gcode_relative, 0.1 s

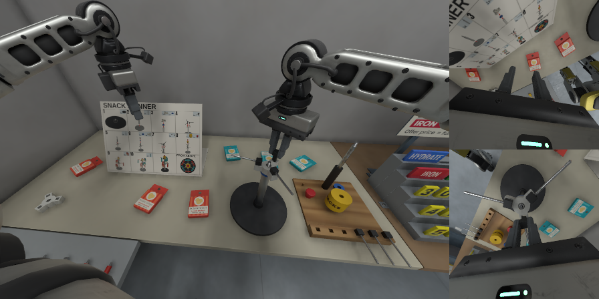R 450 1 248, 0 0 -100, 44 90 0, 15. L 419 420 302, 0 0 -100, -50 -87 0, 36. Base. Head 20 40. Camera 120 29 507, 72 26 -64, 34 -94 0

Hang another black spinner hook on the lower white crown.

T1 G91 G1 X0.0 Y0.0 Z-4.6 A0.0 B0.0 C0.0 S0.0
